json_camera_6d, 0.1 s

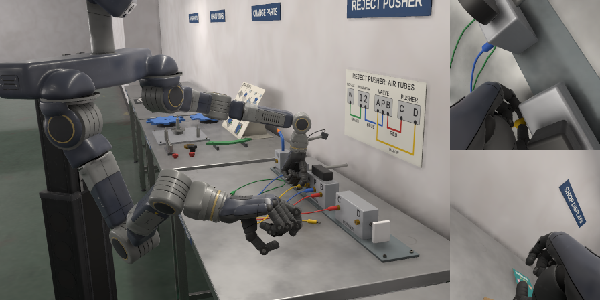R 115 173 911, 61 79 -2, 79 -60 -14, 14, tips 17 26 106, 17 67 107, 6 44 75, -10 40 66, -22 39 59. L 272 139 1744, 16 93 -33, 34 -37 -86, 0, tips 14 -38 104, 19 -58 107, 6 -45 62, -10 -43 56, -22 -41 51. Base. Camera 631, -4 -97 -25
{"right": {"position": [0.115, 0.173, 0.911], "rotation": [0.122, -0.070, 0.990, 0.785, -0.603, -0.139], "gripper": 0.014, "thumb": [0.017, 0.026, 0.106], "index": [0.017, 0.067, 0.107], "middle": [0.006, 0.044, 0.075], "ring": [-0.010, 0.040, 0.066], "little": [-0.022, 0.039, 0.059]}, "left": {"position": [0.272, 0.139, 1.744], "rotation": [0.926, -0.020, 0.376, 0.343, -0.368, -0.864], "gripper": 0.000, "thumb": [0.014, -0.038, 0.104], "index": [0.019, -0.058, 0.107], "middle": [0.006, -0.045, 0.062], "ring": [-0.010, -0.043, 0.056], "little": [-0.022, -0.041, 0.051]}, "base": [0.000, 0.000, 0.000]}

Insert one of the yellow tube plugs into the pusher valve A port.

{"right": {"position": [0.116, 0.173, 0.911], "rotation": [0.122, -0.069, 0.990, 0.786, -0.602, -0.139], "gripper": 0.014, "thumb": [0.017, 0.026, 0.106], "index": [0.017, 0.068, 0.107], "middle": [0.006, 0.044, 0.075], "ring": [-0.010, 0.040, 0.066], "little": [-0.021, 0.039, 0.060]}, "left": {"position": [0.285, 0.135, 1.745], "rotation": [0.905, 0.003, 0.425, 0.395, -0.373, -0.839], "gripper": 0.000, "thumb": [0.021, -0.058, 0.092], "index": [0.024, -0.035, 0.090], "middle": [0.006, -0.045, 0.062], "ring": [-0.010, -0.043, 0.056], "little": [-0.021, -0.041, 0.051]}, "base": [0.000, 0.000, 0.000]}
